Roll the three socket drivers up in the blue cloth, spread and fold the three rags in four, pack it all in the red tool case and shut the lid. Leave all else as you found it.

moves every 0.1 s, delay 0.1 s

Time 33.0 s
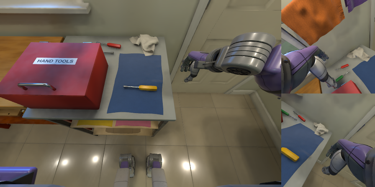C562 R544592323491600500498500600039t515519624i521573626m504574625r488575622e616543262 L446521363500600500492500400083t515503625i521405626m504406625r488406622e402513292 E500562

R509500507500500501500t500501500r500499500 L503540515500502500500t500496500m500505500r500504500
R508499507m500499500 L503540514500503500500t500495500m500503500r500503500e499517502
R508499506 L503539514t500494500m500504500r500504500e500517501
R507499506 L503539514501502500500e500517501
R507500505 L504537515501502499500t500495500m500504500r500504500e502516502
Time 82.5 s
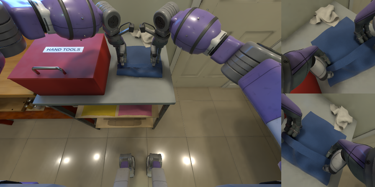C562 R514609355495588453502547588033t515523625i521571625m504571625r488571622e568556301 L474609356503588453498453412032t515477624i521430625m504431625r487429622e421533304 E500562

hold
hold
hold
hold
R500495499503501501500t500497500i500503500m500503500r500503500 L501494499504500500500t500502500i500498500m500498500r500497500
R500489498507502501500 L502489498507500499500t500503500i500497500m500497500
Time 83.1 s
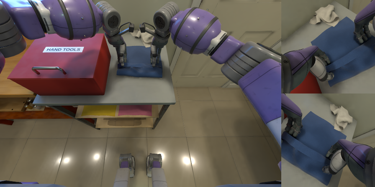C562 R514609355495589454502546589035t515522624i521572625m504572625r487573622e568556301 L474609356503588453498453412036t515478624i521428626m504428625r488428621e421533304 E500562

R499487496509502502500t500494500i500506500m500506500r500506500 L503487496509500498500t500505500i500496500m500496500r500495500
R498490495510502502500t500498500i500502500m500502500r500502500 L503490495510500497500t500503500i500498500m500498500r500498500
R499495495510502502500t500494500i500506500m500506500r500506500 L503495495510500497500t500505500i500496500m500496500r500496500
R499498494509501503500t500498500i500502500m500502500r500502500e516502492 L504498494509499496500t500502500i500498500m500498500r500498500
R499500492508500503500t500493500i500507500m500507500r500507500 L506500492508499496500t500505500i500494500m500494500r500494500
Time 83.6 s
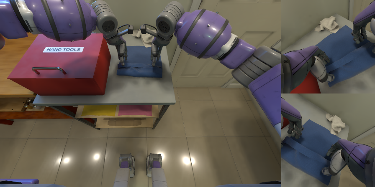C562 R513604353491595470504531595048t515515625i521579625m504579625r487579622e575557298 L476604354507595469496469405046t515484624i521423626m504423625r488422621e414530301 E500562

R499501490509501503500t500498500i500502500m500501500r500501500 L506501491509499496500t500502500i500498500m500498500r500498500e489498494
R499502489509501503500t500493500i500506500m500506500r500506500 L506502490509499496500t500506500i500494500m500494500r500494500
R498502490508501503500t500498500i500502500m500501500r500501500 L506502490508499496500t500502500i500498500m500498500r500498500
R498503490507500503500t500493500i500507500m500507500r500507500 L505503490507500496500t500505500i500495500m500495500r500495500
R499503491506500503500t500498500i500502500m500502500r500502500 L505502491506500497500t500502500i500498500m500498500r500498500
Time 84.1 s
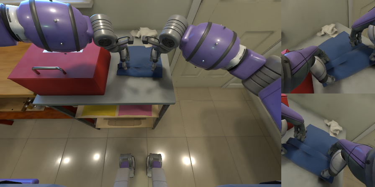C562 R512605349485598485504516599060t515509625i521584625m504584625r487585622e583559293 L479605350514598484497485401057t515489624i521417626m504417625r488416621e408530298 E500562

R499503493505500502500t500494500i500505500m500506500r500506500 L504503493505500498500t500504500i500496500m500497500r500497500
R500503495504500501500 L503503496504500498500m500498500
R499504497503500501500i500503500 L501504498
R500505499 L501505499501500500500
R500507500501500500500 L500507499502500500500
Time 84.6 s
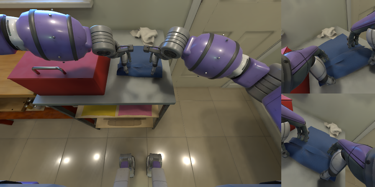C562 R511607346482598493503508600072t515503625i521590625m504591625r487591622e586562289 L481607348517598491496492400065t515493624i521413626m504413625r488413621e406533296 E500562

R501509500502500500500 L500509499
R500510500 L500510500501500500500i500501500
R500510499 L501510500501500500500
R500510500 L501510500
R500509500501500500500r500499500 L500509500501500500500t500499500e502503501
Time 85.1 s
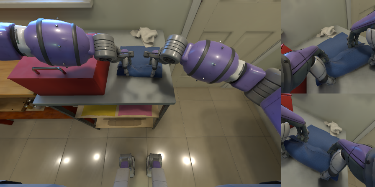C562 R512611346482598494503506600073t515503625i521590625m504591625r487591622e586565288 L481611347517598494496494400065t515493624i521414626m504413625r488413621e406536296 E500562

R500508500 L500508500
R500507500 L500506500
L500504500
hold
hold
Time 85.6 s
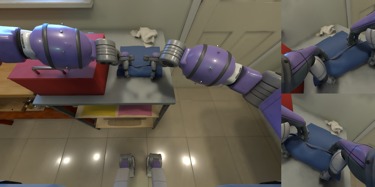C562 R512614346482598495503505600073t515503625i521590625m504591625r487590622e586566287 L481615347517598494496495400064t515493624i521414626m504413625r488413621e407538297 E500562

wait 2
Rt500504500i500495500m500495500r500495500 Lt500494500i500504500m500505500r500505500
hold
Ri500495500m500495500r500495500 Li500504500m500505500r500505500
Rt500504500i500495500m500495500r500495500 Lt500496500i500505500m500505500r500505500
Ri500495500m500495500r500495500 Lt500496500m500505500r500505500
Rt500504500i500495500m500495500r500495500 Lt500496500i500505500m500505500r500505500
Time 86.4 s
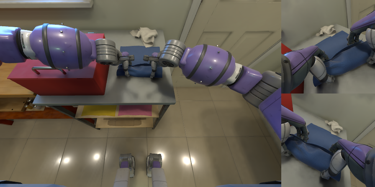C562 R512614346482598495503505600063t515507625i521585625m504585625r487585622e586566287 L481614347517598494496495400053t515487624i521419626m504419625r488419621e407538297 E500562

Ri500495500m500495500r500495500 Lt500496500i500505500m500505500r500505500
Rt500499500i500495500m500495500r500495500 Lt500496500i500506500m500505500r500505500
Ri500495500m500495500r500495500 Lt500496500i500506500m500505500r500504500
Ri500495500m500495500r500495500 Lt500495500i500506500m500506500r500505500
Rt500501500i500495500m500495500r500495500 Lt500499500i500507500
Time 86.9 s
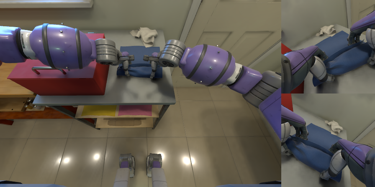C562 R512614346482598495503505600061t515503624i521580626m504580625r487579622e586566287 L481614348517598494496495400045t515485625i521425626m504424626r488426621e407538297 E500562

Rt500501500i500495500m500495500r500494500 Li500508499m500506499r500505500
Ri500494500m500495500r500494500 Li500508499m500507499r500505500
Ri500494500m500494500r500494499 Lt500498500i499509499m500506499r500505500
Rt500503501i500493500m500494500r501494499 Lt500498500m500506500r500505500
Ri500493499m500494499r501493499 Li500503500m500506500r500505500
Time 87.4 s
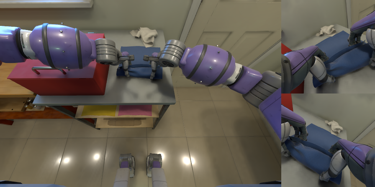C562 R512614346482598495503505600061t515499624i521575626m504575626r487574622e586566287 L481614348517598494496495400045t515490625i521431626m504430626r488433622e407538297 E500562

Rt500503500i500492499m500493499 Lt500497499i500501499m500506499r500505500
Rt500503500i500492499m500494499r500495500 Lt501497500m500507499r500505500
Rt499503501m500494500r500495500 Lm500508499r500506500
Ri500499500r500494500 Lt501494500i500502500m500502499r500502500
Rt499504501m500494500r500494499 Lt501488500i500504499m500503498
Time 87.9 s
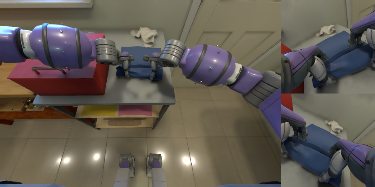C562 R512614346482598495503505600060t516494624i521570626m504569626r487569622e586566287 L481614348517598494496495400045t515494624i521433625m504434627r487439622e407538297 E500562

Rt499504501m500493499r500493499 Lt500486500i500505499
Rt499503501m500492499r500493499
Rt499505501i500497499m500497498
Rt499511502i500495499m500497498 Lr500501499
Rt499514502i499494498
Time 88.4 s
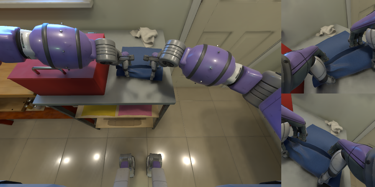C562 R512614347482598495503505600062t516490623i521569626m504565626r487564622e586566287 L481614347517598494496495400044t514492624i521435625m503433626r487439622e407538297 E500562

Ri499496499r501497499
Lr500501500
hold
hold
B496499500
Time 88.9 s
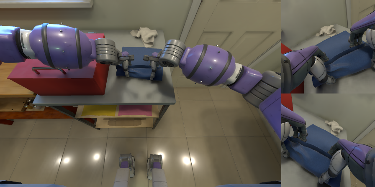C562 R512614346482598495503505600059t516492623i521567625m504566626r487565623e586566287 L481614347517598494496495400044t514492625i521435625m503433626r487440622e407538297 E500562

B484495500
B469491500
B457488499
Rt499506501i500497500m500497500 Lt501492499i500505499m500505499r500503500 B453487499
Lr500504500 B458488499
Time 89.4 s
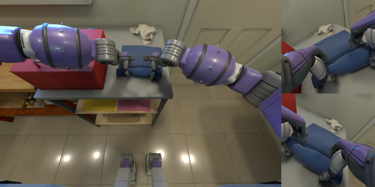C562 R512615346482598495503506600050t516499625i520565625m504564625r487563622e586566286 L481615347517598494496494400033t514484625i521437625m504435625r487440622e407538296 E500562

Lt501493499i500505499m501506499 B472492500
Lt501493499i500505500r500503500 B489497500
Lm500504500
Lt500493499i499505499r500503500
R500502500 Lt500492499i499505499m500504500r500503500
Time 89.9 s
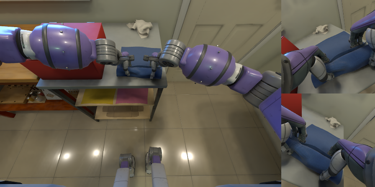C562 R512614347482598496503505600049t515499625i520563625m504563625r488562622e586566287 L481614348517598494496495400026t516481624i521440625m504440625r487444622e407538297 E500562

Li499505499m500504499
Li500506499
Lt500491499m500504499r500502499
Lr500503499
Li500506498m500504499
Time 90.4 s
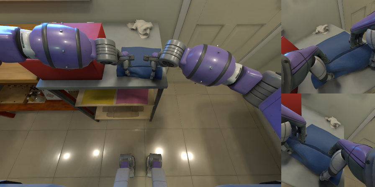C562 R512614346482598495503505600050t515498625i520563625m504563626r488563622e586566287 L481614348517598494496495400024t516481624i521442626m504442625r487447622e407538297 E500562

Lt500490499
R500500500 L500500500r501502500
Li499506499
Lt500490499m501504499r500502500
Li499507498r500503499
